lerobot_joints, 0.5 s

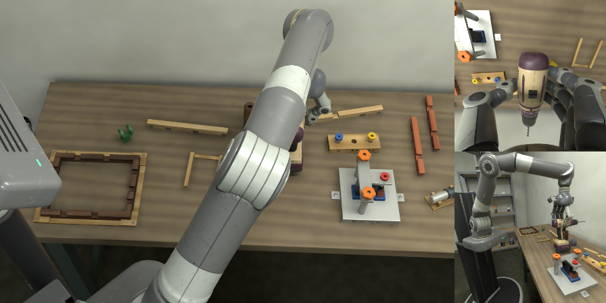R joints 9 30 40 80 -48 94 -130, 616 180 205, -3 -1 -100, -69 73 1, 46, tips 0 -32 174, 30 37 177, 0 37 177, -30 36 178. Torso joints 688. Base. Camera -69 -349 1282, 38 43 -82, 74 -67 -1
{"j1.pos": 9.3, "j2.pos": 29.9, "j3.pos": 40.3, "j4.pos": 79.9, "j5.pos": -47.5, "j6.pos": 94.2, "j7.pos": -130.1, "grip.pos": 30, "thumb_x.pos": 0.0, "thumb_y.pos": -32.3, "thumb_z.pos": 173.6, "index_x.pos": 30.3, "index_y.pos": 36.6, "index_z.pos": 177.4, "middle_x.pos": 0.0, "middle_y.pos": 36.6, "middle_z.pos": 177.2, "ring_x.pos": -30.3, "ring_y.pos": 36.4, "ring_z.pos": 178.1, "t1.pos": 687.7, "forward.pos": 0.0, "left.pos": 0.0, "turn_left.pos": 0.0}

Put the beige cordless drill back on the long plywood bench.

{"j1.pos": 9.7, "j2.pos": 30.0, "j3.pos": 40.8, "j4.pos": 81.4, "j5.pos": -46.9, "j6.pos": 91.3, "j7.pos": -130.3, "grip.pos": 20, "thumb_x.pos": 0.0, "thumb_y.pos": -9.1, "thumb_z.pos": 164.4, "index_x.pos": 30.3, "index_y.pos": 23.8, "index_z.pos": 174.6, "middle_x.pos": 0.0, "middle_y.pos": 23.8, "middle_z.pos": 174.2, "ring_x.pos": -30.3, "ring_y.pos": 23.3, "ring_z.pos": 174.9, "t1.pos": 688.1, "forward.pos": 0.0, "left.pos": 0.0, "turn_left.pos": 0.0}
